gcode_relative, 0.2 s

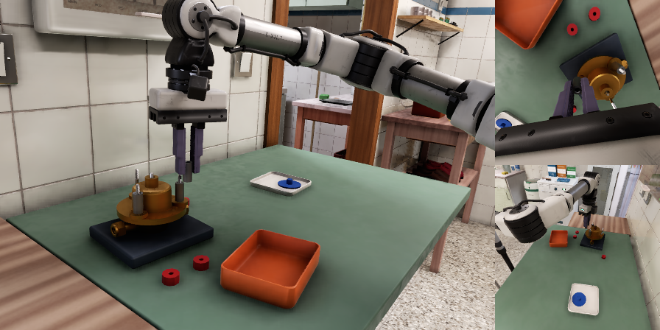R 730 180 998, 0 1 -100, 45 90 1, 14. Base. Camera 322 626 1183, 53 -80 -29, -83 -56 5

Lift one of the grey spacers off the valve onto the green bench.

G91 G1 X-31.2 Y-5.7 Z-27.6 A-0.1 B0.1 C-4.0 S0.0
